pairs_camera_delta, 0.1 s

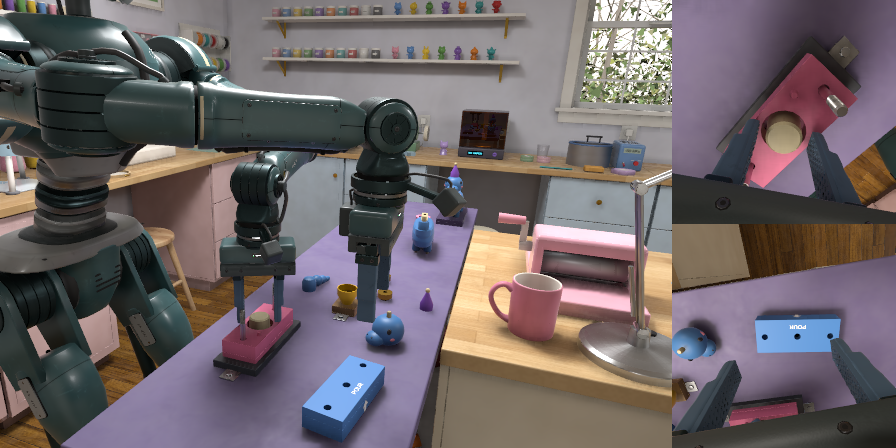R 48 89 594, -3 96 29, -27 27 -92, 84. L -121 141 750, -3 96 29, -99 1 -14, 46. Base. Camera 1212, 3 -96 -29

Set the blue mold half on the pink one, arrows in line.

R: position x=-3 y=+8 z=+1 rotation rx=-0.4 ry=+12.0 rz=+3.6 | L: position x=+5 y=-30 z=-6 rotation rx=+0.1 ry=-1.9 rz=-0.6 grip=+8 | base forward=+0 left=+0 turn_left=+0.0
